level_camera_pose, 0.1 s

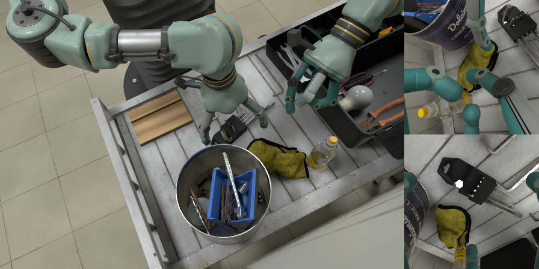R -1 557 307, 9 100 -1, 74 -7 67, 135, tips 0 -76 147, 66 38 147, -65 38 147. L 127 506 293, -54 69 -48, -57 12 81, 9, tips 0 0 147, 16 -10 108, -16 -10 108. Base. Camera 643, -11 90 43, 99 12 0
R500639327509600499574493567135t500500500i500500500m500500500 L532626323446569452443512581009t500500500i500500500m500500500 B500500500

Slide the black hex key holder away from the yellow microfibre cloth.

R500641327510600499574493567118t500509499i491495499m509494499 L532626323446569451419475554010t500500501i500499500
